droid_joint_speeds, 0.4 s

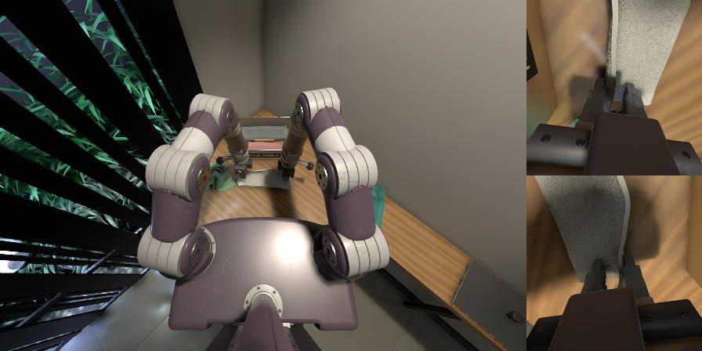R joints -13 55 21 95 0 8 -73, 424 -106 835, 1 0 -100, 100 -7 1, 27. L joints -14 50 33 83 1 14 -81, 437 94 835, 0 0 -100, -100 7 0, 27. Torso joints 802. Base. Head 0 63. Camera 7 0 1657, 45 0 -89, 0 -100 0

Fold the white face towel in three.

[0.02, -0.07, -0.04, 0.01, 0.01, 0.10, -0.03, 0.68, 0.01, -0.06, -0.05, 0.00, 0.00, 0.10, -0.01, 0.68, 0.000, 0.000, 0.000, 0.000, 0.00, 0.00]
